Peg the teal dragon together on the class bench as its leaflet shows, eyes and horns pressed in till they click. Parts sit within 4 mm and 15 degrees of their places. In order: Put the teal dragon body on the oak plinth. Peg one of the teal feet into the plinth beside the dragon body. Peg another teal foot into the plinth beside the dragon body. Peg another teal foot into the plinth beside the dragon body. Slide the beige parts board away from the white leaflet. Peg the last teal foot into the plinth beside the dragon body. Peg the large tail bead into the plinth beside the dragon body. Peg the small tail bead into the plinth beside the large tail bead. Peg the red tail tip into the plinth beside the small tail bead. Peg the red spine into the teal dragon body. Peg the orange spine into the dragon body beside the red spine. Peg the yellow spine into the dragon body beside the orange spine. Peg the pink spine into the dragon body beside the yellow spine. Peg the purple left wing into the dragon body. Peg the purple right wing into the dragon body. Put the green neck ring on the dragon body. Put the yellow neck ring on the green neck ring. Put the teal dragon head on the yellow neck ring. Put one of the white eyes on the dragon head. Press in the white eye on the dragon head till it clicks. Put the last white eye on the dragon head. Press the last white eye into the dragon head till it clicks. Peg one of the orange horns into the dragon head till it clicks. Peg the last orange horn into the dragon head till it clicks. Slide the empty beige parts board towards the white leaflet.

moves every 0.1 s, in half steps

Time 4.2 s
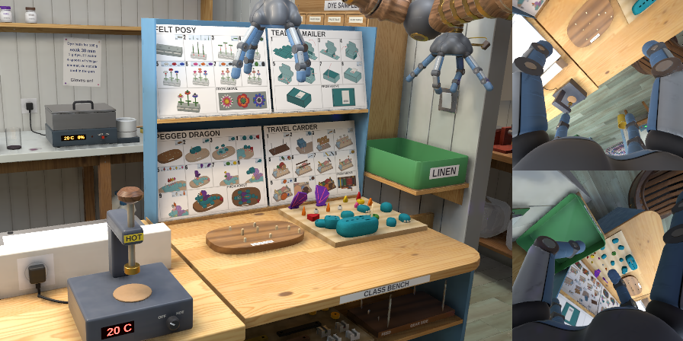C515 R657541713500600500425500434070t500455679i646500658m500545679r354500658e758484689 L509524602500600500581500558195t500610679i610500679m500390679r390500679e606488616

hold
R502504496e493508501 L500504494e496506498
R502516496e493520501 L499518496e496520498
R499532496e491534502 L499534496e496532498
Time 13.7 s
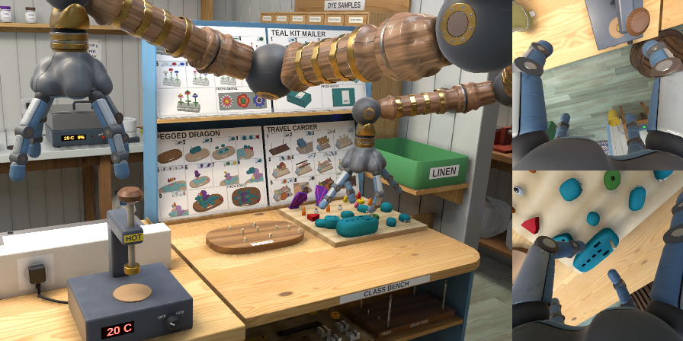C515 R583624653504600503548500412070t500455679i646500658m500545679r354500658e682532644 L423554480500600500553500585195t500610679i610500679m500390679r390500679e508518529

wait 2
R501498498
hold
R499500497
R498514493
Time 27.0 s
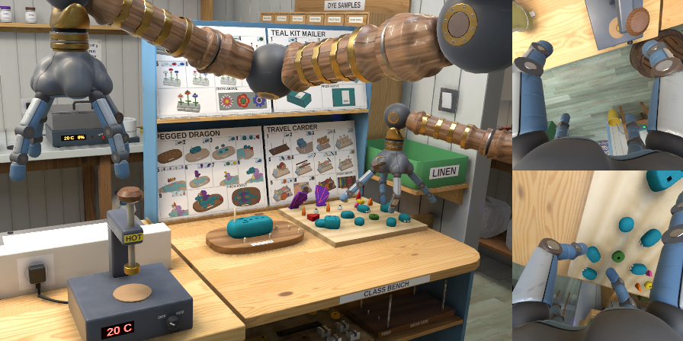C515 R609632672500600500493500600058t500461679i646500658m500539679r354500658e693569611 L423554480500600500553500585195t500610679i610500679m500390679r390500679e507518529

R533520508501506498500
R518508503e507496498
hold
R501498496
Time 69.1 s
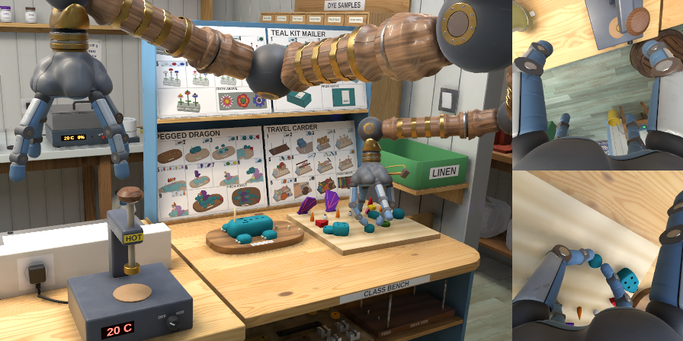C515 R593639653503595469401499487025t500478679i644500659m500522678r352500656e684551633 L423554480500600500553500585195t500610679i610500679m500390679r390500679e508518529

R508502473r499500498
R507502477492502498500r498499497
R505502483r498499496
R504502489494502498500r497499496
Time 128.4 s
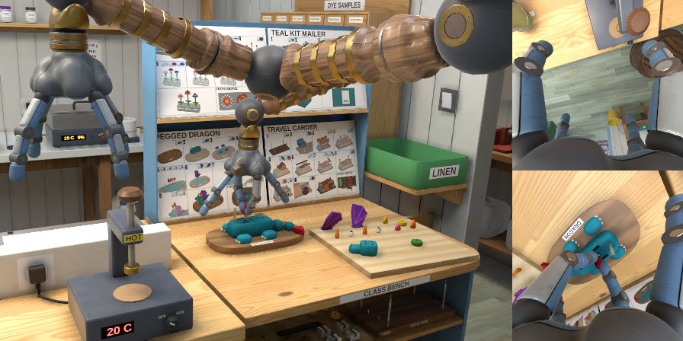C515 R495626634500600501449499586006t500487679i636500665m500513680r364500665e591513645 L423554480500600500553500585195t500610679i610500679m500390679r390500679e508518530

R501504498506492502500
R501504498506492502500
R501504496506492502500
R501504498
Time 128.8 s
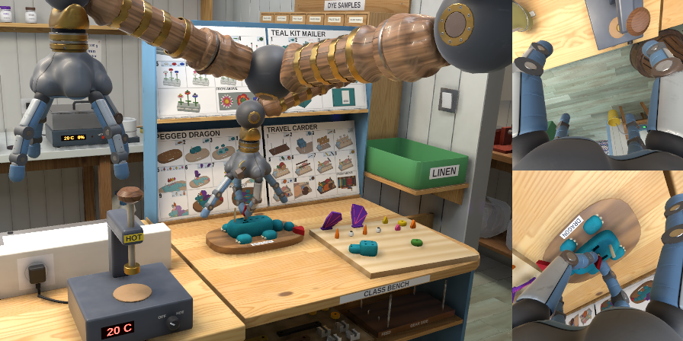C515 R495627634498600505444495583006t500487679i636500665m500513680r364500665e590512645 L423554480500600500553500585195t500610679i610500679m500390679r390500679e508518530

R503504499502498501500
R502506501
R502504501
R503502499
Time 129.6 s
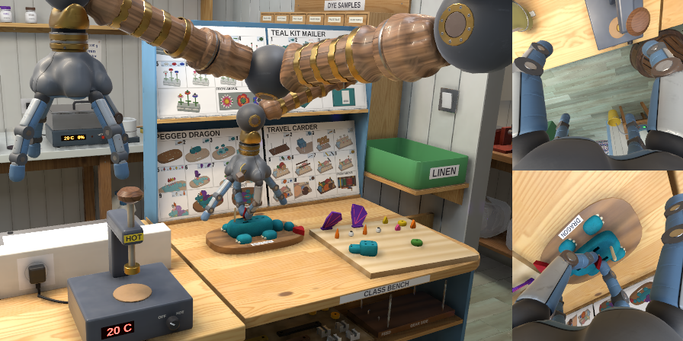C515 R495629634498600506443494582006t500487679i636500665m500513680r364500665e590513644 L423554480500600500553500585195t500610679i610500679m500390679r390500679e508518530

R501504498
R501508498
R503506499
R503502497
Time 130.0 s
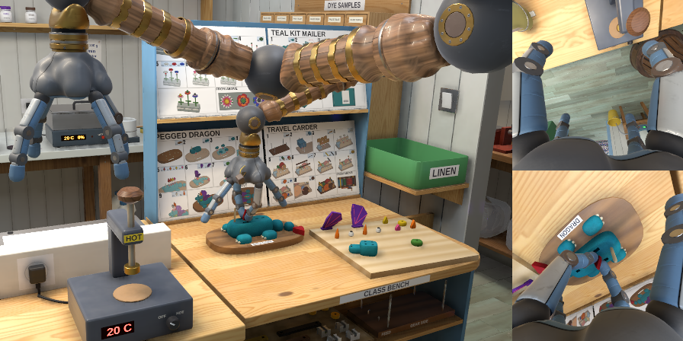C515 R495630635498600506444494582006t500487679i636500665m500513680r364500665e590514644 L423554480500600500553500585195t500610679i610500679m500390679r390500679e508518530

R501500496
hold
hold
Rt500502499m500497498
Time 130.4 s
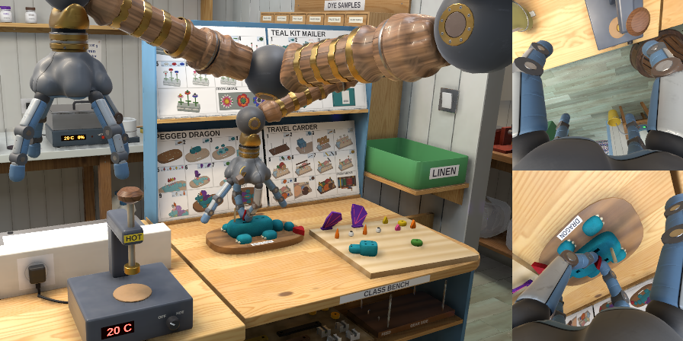C515 R495631634498600506443494582006t500487679i636500665m500513680r364500665e590514644 L423554480500600500553500585195t500610679i610500679m500390679r390500679e508518530

R503500499t500501500m500499500
Rt500499500m500501500
Rt500498500m500502500
R501500496t500497500m500502500
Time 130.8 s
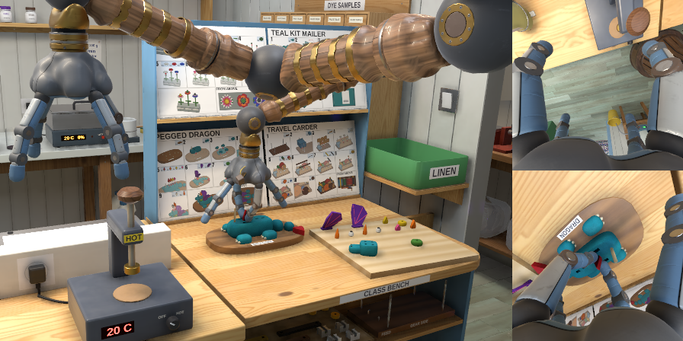C515 R495631634498600506444494582008t500486679i636500665m500514680r364500665e590514644 L423554480500600500553500585195t500610679i610500679m500390679r390500679e508518530

R501496496t500497500m500503500
R501476496t500495500m500503500e488488498
R504456499t500497500i502500499r498500499
R518444503500502500500t500497500i505500496m500504500r495500496
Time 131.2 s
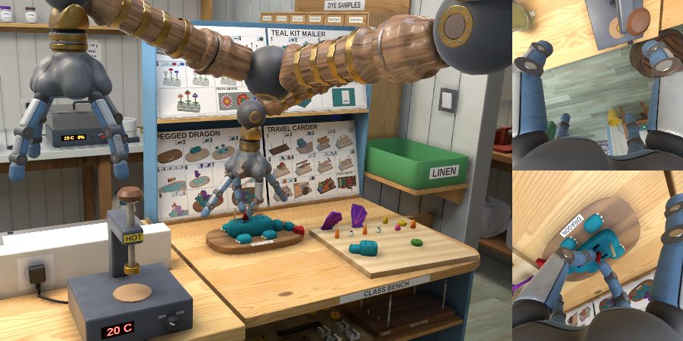C515 R496625634498600506444494582016t500482679i638500664m500517679r362500665e590511645 L423554480500600500553500585195t500610679i610500679m500390679r390500679e508518530

R538444505500504500500t500498500i507500495r493500494
R567464514500508500500i506500495m500502499r494500494e551474526
R592486522498510499500i505500496r495500496e568482530
R600498522496510499500r497500497e579490529
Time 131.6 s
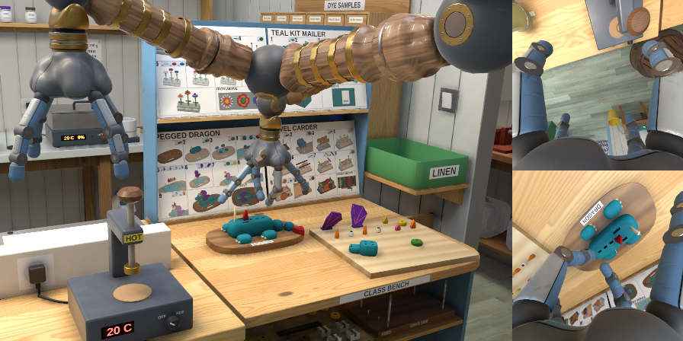C515 R509618638498600506448494585019t500480679i644500659m500519679r356500659e604504652 L423554480500600500553500585195t500610679i610500679m500390679r390500679e508518530

R600500522496512499500i502500498e580494525
R600498523499512497500e581494521
R600498521499510497500r495500496e583494517
R598498520498510499500i503500497r495500496e582492513
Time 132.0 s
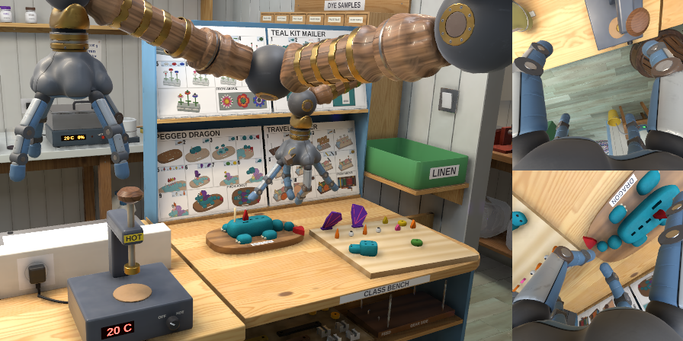C515 R531619643499600505455495589020t500480679i643500660m500519678r359500662e624501657 L423554480500600500553500585195t500610679i610500679m500390679r390500679e508518530

R598498520498512499500e579486510
R600500523499512497500
R600498523499510497500
R598496522498510499500
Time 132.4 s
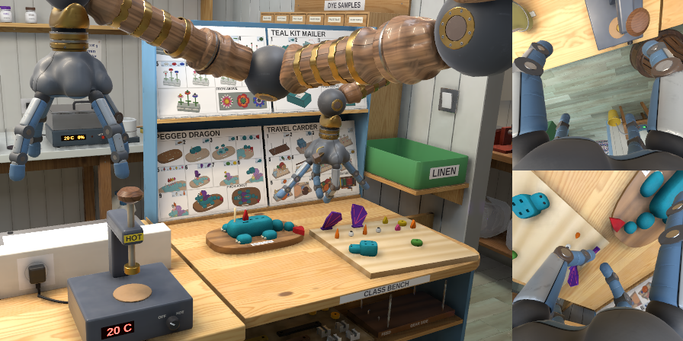C515 R556618649499600504464496593020t500480679i643500660m500519678r354500658e645498659 L423553480500600500553500585195t500610679i610500679m500390679r390500679e507519529

R600500521498512499500e580490493
R600500521498512499500e576482490
R598498520498510499500e578486486
R598498520499510497500e581490483
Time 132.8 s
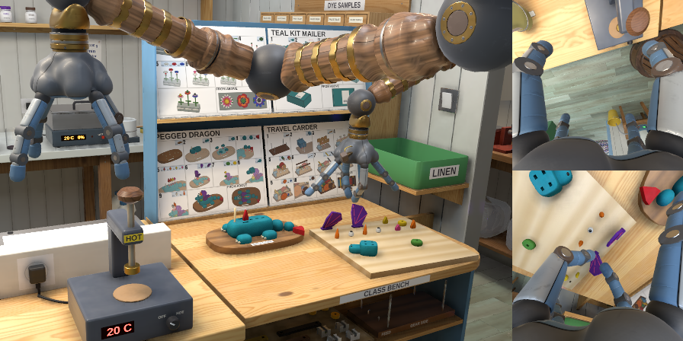C515 R578619654499600502472498596020t500480679i643500660m500519678r354500658e665494656 L423554480500600500553500585195t500610679i610500679m500390679r390500679e508518529

R598498522498512499500e578490478
R600498523498512499500e577484476
R600500521498510499500
R597508519498510499500
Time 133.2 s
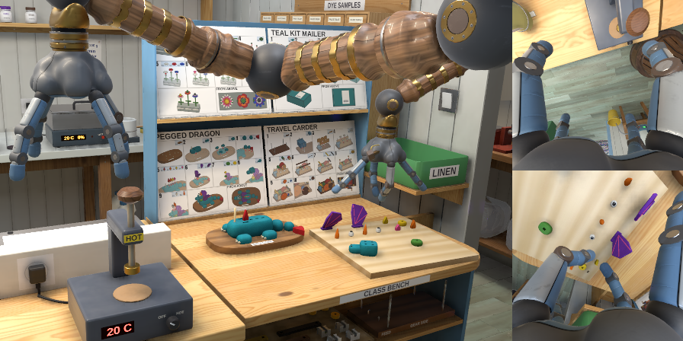C515 R600619660499600501480499598020t500480679i643500660m500519678r354500658e685490650 L423554480500600500553500585195t500610679i610500679m500390679r390500679e508518529

R597522519499512497500
R590532520499512497500e552508474
R583542517498510499500e545516476
R571542516500508500500e535520482
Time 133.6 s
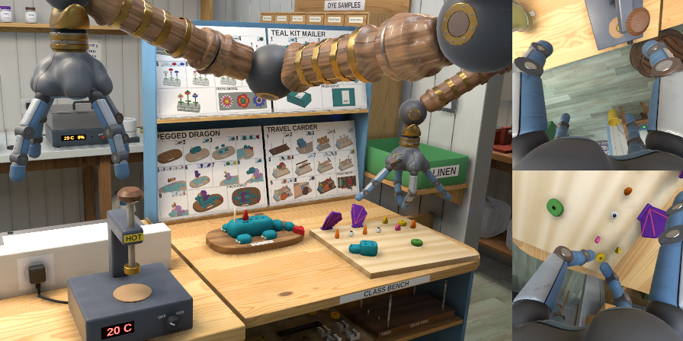C515 R619627664500600499488501599020t500480679i643500660m500519678r354500658e698492643 L423554480500600500553500585195t500610679i610500679m500390679r390500679e507518529

R561536513500508500500
R546528508500508500500
R532520504
R516508501501502498500
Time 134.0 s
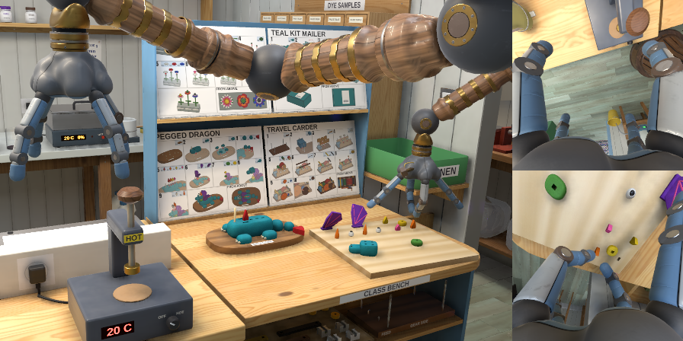C515 R628633666499600499493501600020t500480679i643500660m500519678r354500658e704496639 L423554480500600500553500585195t500610679i610500679m500390679r390500679e507518529

hold
hold
hold
R501498496
hold
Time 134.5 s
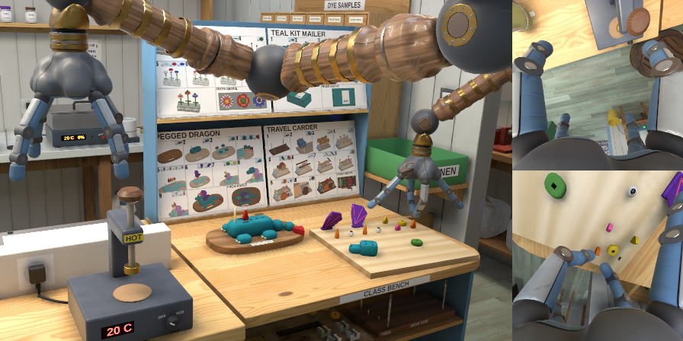C515 R628634666500600499493501600020t500480679i643500660m500519678r354500658e704496639 L423554480500600500553500585195t500610679i610500679m500390679r390500679e507518529

hold
hold
R501512498
R501528496
R501536496
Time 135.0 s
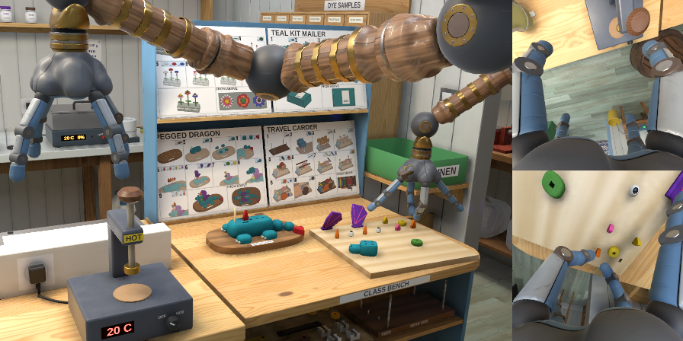C515 R628637666500600499493501600020t500480679i643500660m500519678r354500658e704499640 L423554480500600500553500585195t500610679i610500679m500390679r390500679e507518529

R501534496t500502500i503500498m500498500
R501528496t500505500m500496500e487520507
R501520498
R501508498t500505500m500495500
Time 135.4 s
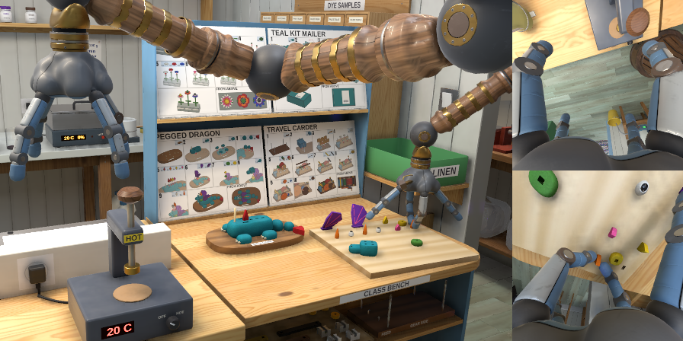C515 R628644666500600499493501600013t500484679i645500658m500517679r354500658e702503640 L423554480500600500553500585195t500610679i610500679m500390679r390500679e507518529

Rt500505500m500495500
Rt500505500m500495500
Rt500501500m500499500
Rt500502498i497500502m500497497r501500501
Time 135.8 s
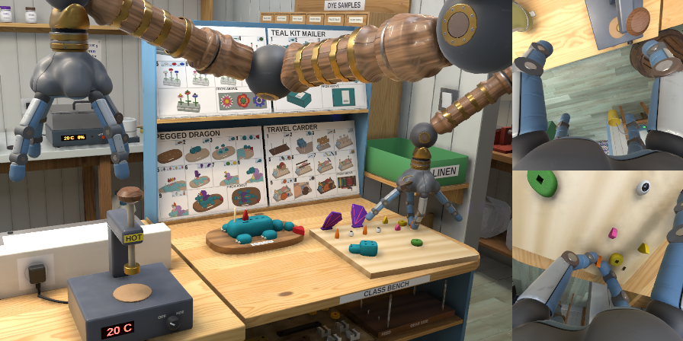C515 R629644666500600499493501600007t500487680i646500657m500514680r354500658e702503640 L423554480500600500553500585195t500610679i610500679m500390679r390500679e507518529

R501500498i495500505m500497497r503500503
Rt500504498i495500505m500495498r504500503
Ri495500504r504500503
R501494496i498500501
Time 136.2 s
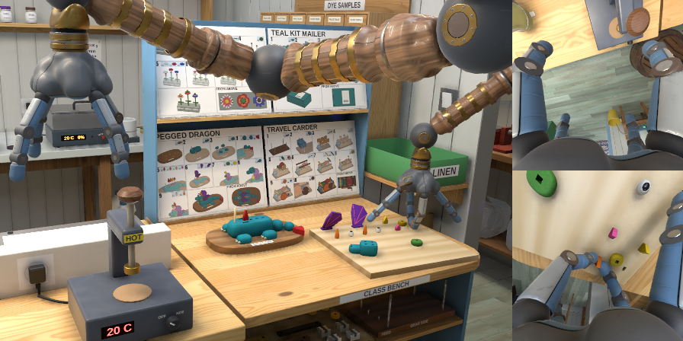C515 R629644666500600499493501600006t500488679i641500662m500513679r358500661e702504640 L423554480500600500553500585195t500610679i610500679m500390679r390500679e507518529

R501476496t500503499r504500503
R497454497i498500501r504500503
R475440492
R450436487500498500500e473466519
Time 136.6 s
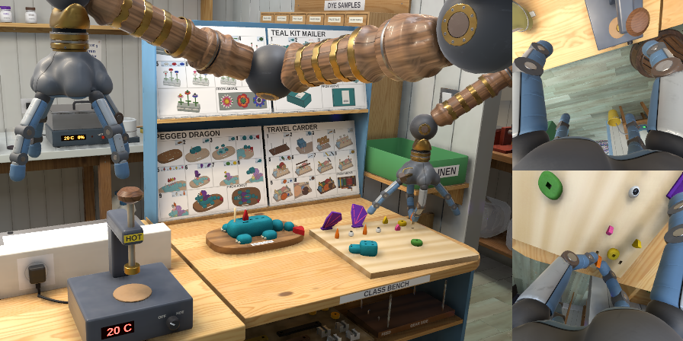C515 R626636666500600500493500600006t500488679i638500663m500513679r362500664e703498640 L423554480500600500553500585195t500610679i610500679m500390679r390500679e507518529

R429436480500496500500e456468528
R415440478500494500500e448476532
R408452478500494500500e437486533
R405464477499496502500e431494535
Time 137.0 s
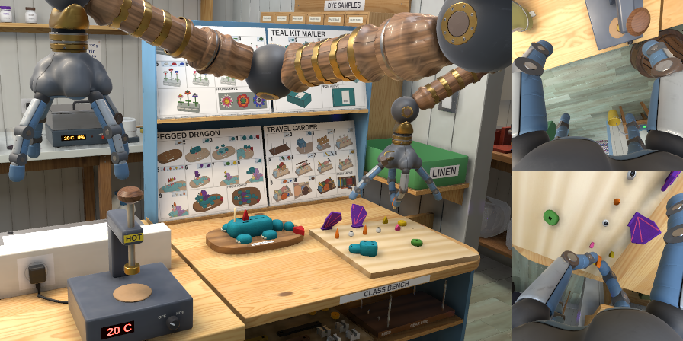C515 R611624662500600500490500599006t500488679i637500664m500513679r363500664e692492646 L423554480500600500553500585195t500610679i610500679m500390679r390500679e507518529

R401476474499496502500
R398488472500494500500
R398496472500494500500
R397496474e408524528
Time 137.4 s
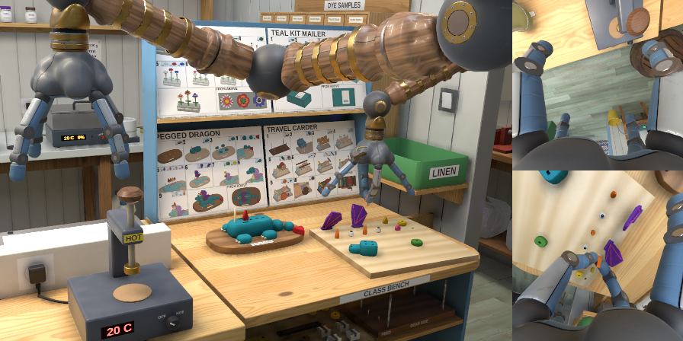C515 R586620657500600500486500599006t500488679i637500664m500513679r363500664e675495653 L423554480500600500553500585195t500610679i610500679m500390679r390500679e508518529

R398498472501496503500e402518524
R396498472501494503500
R397496474501494503500
R399498473500494500500
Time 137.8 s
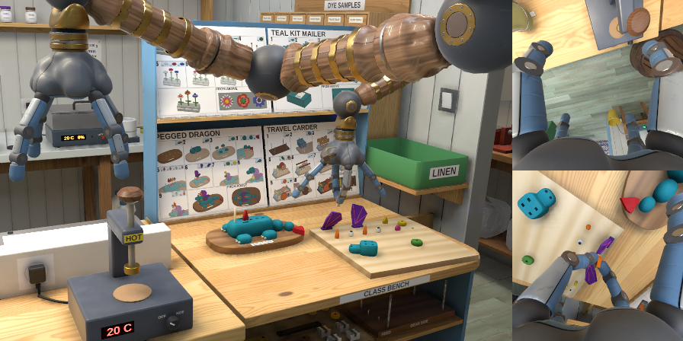C515 R562620651499600500482500598006t500488679i637500664m500513679r363500664e655499658 L423554480500600500553500585195t500610679i610500679m500390679r390500679e508518529

R398498472500496500500e394522505
R397498474501496503500e398520500
R395496474501494503500i499500501m502496498r501500501e401522495
R398496472501494503500e400520490
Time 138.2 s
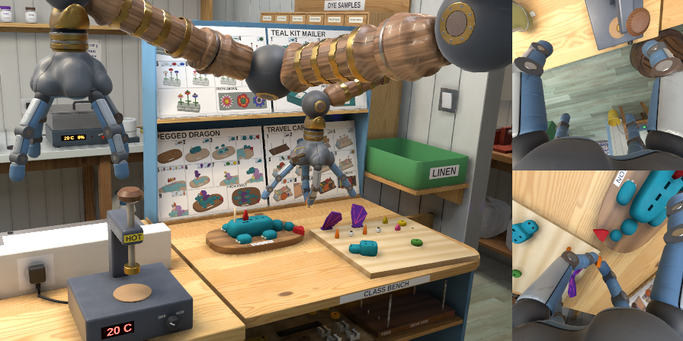C515 R542620647499600499479500598006t500488679i637500664m500513679r363500664e633503658 L423554480500600500553500585195t500610679i610500679m500390679r390500679e508518529

R399496473501496503500e398516485
R399498475501496503500
R397498474502494501500
R399500473502494501500
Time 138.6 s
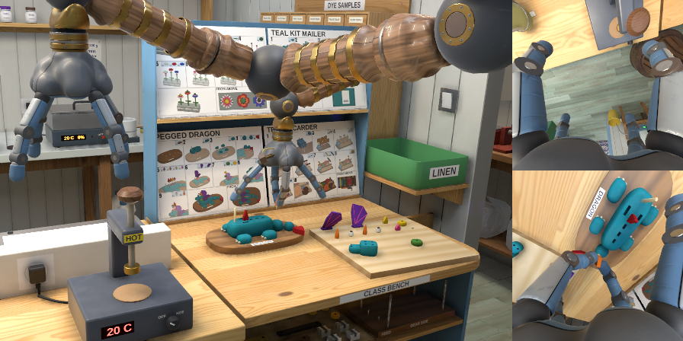C515 R516620641500600500475500597006t500488679i636500665m500513679r364500665e611507654 L423554480500600500553500585195t500610679i610500679m500390679r390500679e508518530

R413506477501496503500e409520468
R429514480501498503500
R456520486503498503500
R481526492
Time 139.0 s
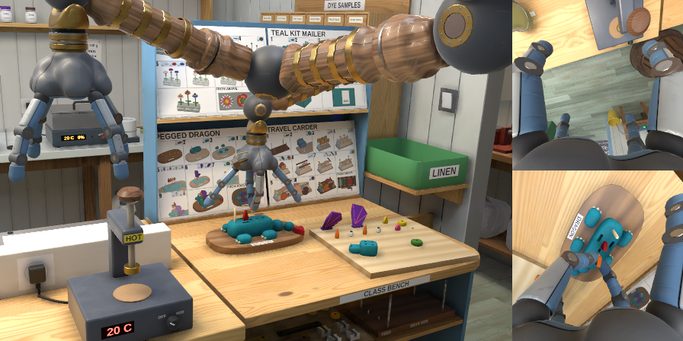C515 R500624637500600500472500596006t500488679i636500665m500513679r364500665e596511648 L423554480500600500553500585195t500610679i610500679m500390679r390500679e508518530

R498518499
R503504499
hold
hold
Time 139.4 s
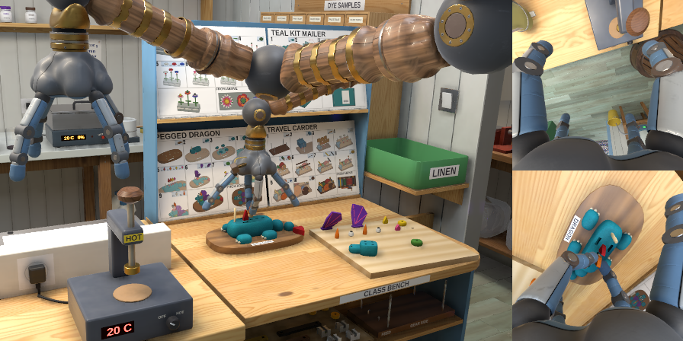C515 R499626637499600501472499596006t500488679i636500665m500513679r364500665e596513647 L423554480500600500553500585195t500610679i610500679m500390679r390500679e508518530

hold
hold
hold
hold
R501502496503498499500
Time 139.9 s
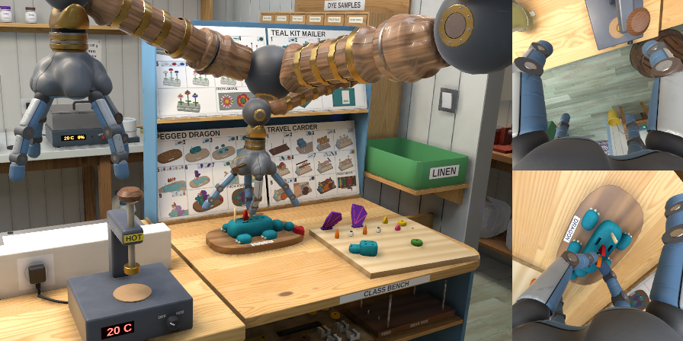C515 R499626637499600501472499596006t500488679i636500665m500513679r364500665e596513647 L423554480500600500553500585195t500610679i610500679m500390679r390500679e508518530

R501506496503496499500
R501506496502496501500
R503504499
R503504499
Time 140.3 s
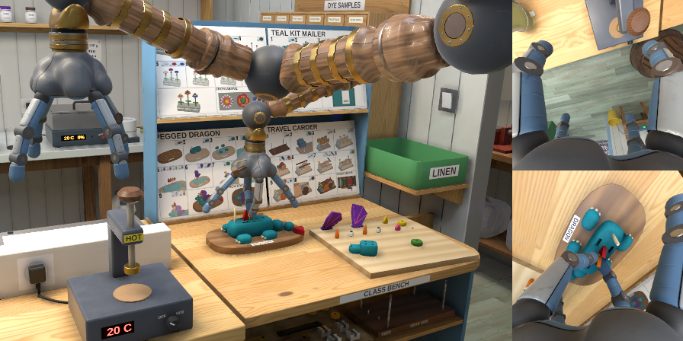C515 R499628637499600502470498595006t500488679i636500665m500513679r364500665e595513647 L423554480500600500553500585195t500610679i610500679m500390679r390500679e508518530

R503506499
hold
R501500496
hold
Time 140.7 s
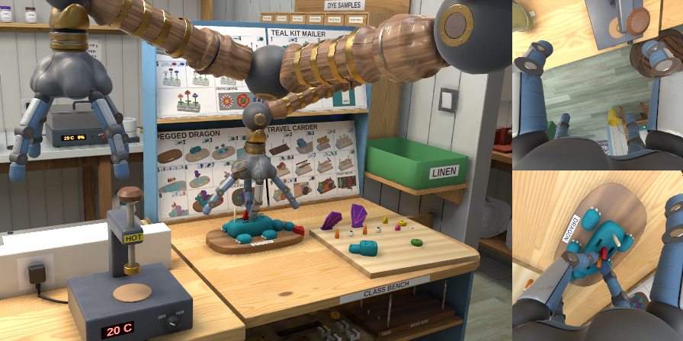C515 R499629637499600502470498595006t500488679i636500665m501513679r364500665e595514647 L423554480500600500553500585195t500610679i610500679m500390679r390500679e508518530

hold
hold
R501502496
R501508496
R501508498
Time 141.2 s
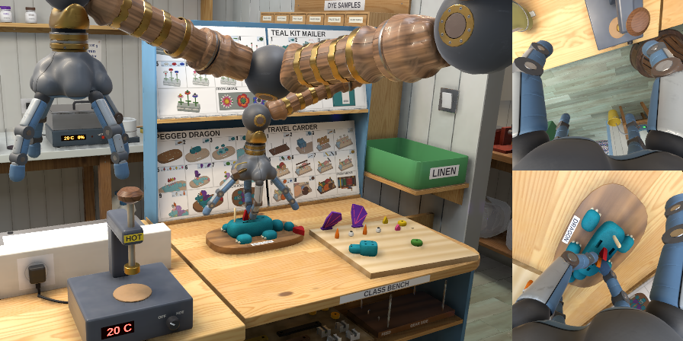C515 R499630637499600502470498595006t500488679i636500665m501513679r364500665e595515646 L423554480500600500553500585195t500610679i610500679m500390679r390500679e508518530

R501504498
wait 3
Rt500501499m500498499
R503500499t500501500m500499500
Rt500499500m500501500
Rt500498500m500502500
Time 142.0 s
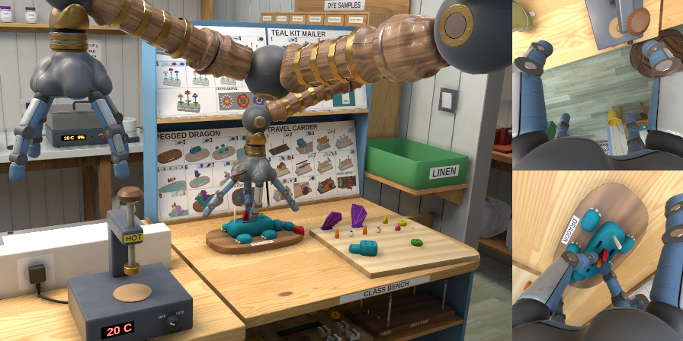C515 R499631637499600502470498595007t500488679i636500665m500514680r364500665e595516646 L423554480500600500553500585195t500610679i610500679m500390679r390500679e508518530

Rt500497500m500503500
R501496496t500496500m500503500
R501476496t500495500m500503500e488488498
R504456499t500497500i502500499r498500499e499476504
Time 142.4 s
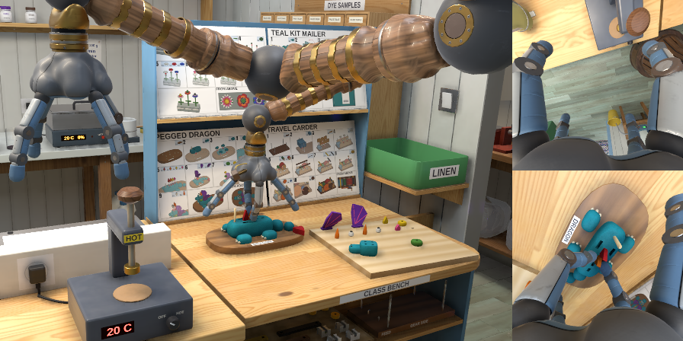C515 R499629637499600502470497595014t500483679i636500665m500517679r364500665e595514647 L423554480500600500553500585195t500610679i610500679m500390679r390500679e508518530

R520446504t500496500i505500496m500503500r495500496e517472512
R541448511500498500500t500498500i507500495r493500495e534472519
R567466521501496498500i506500495r495500495e551474524
R587486529499496497500i505500496r495500496e571486526
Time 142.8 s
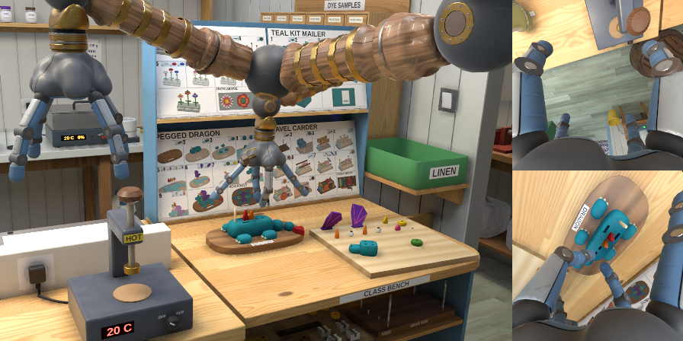C515 R508619640499600503469497595020t500480679i644500660m500519679r360500663e604506652 L423554480500600500553500585195t500610679i610500679m500390679r390500679e508518530

R597498532498496499500r495500496e582492525
R599500533498496499500i503500497r497500497e583490522
R597500532499494497500i502500498r496500496e581492517
R595498531501494498500e576488513
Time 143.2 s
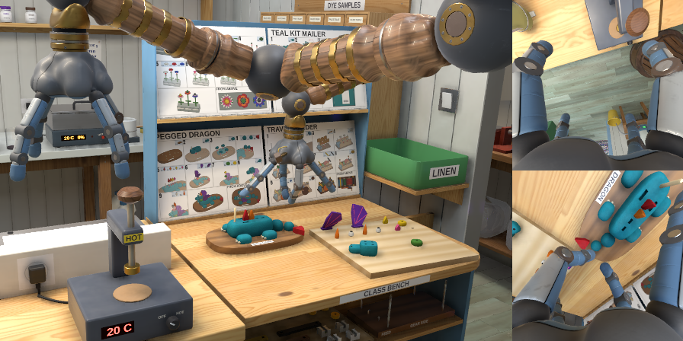C515 R529619647498600502465498594020t500480679i644500659m500520679r357500660e624503657 L423554480500600500553500585195t500610679i610500679m500390679r390500679e508518530

R597498530501496498500i503500497e579486510
R597496530498496499500e580488506
R596498530498496499500e581488502
R597498530501496498500e576488498
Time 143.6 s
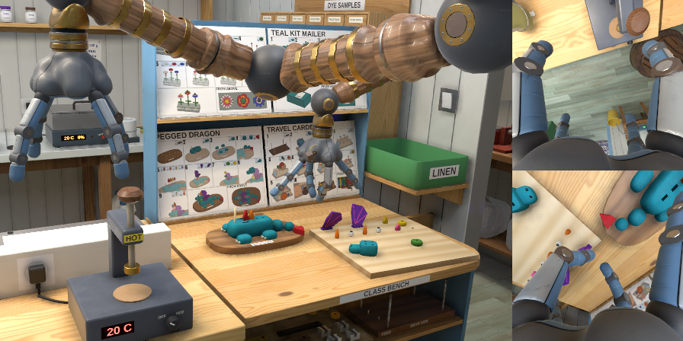C515 R551619655498600502462498592020t500480679i644500660m500520679r354500658e644499658 L423554480500600500553500585195t500610679i610500679m500390679r390500679e508518529

R597498530501494498500e573488495
R596500530e576486492
R596498530498496499500e577486488
R595498531500494500500
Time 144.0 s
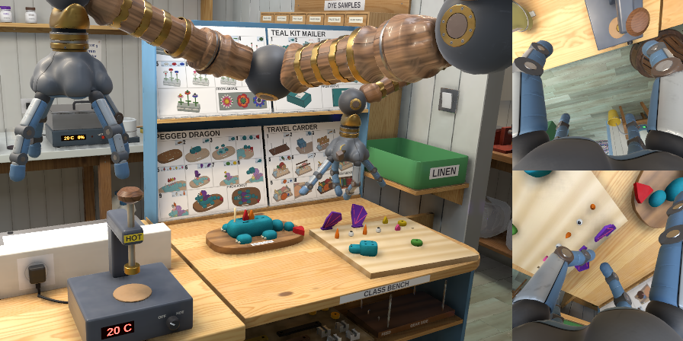C515 R572619662498600501458498591020t500480679i644500660m500520679r354500658e664495656 L423554480500600500553500585195t500610679i610500679m500390679r390500679e507518529

R596508530501494498500
R596518530
R589530530500496500500e549506484
R582540525500496500500e542512486 Le499502497
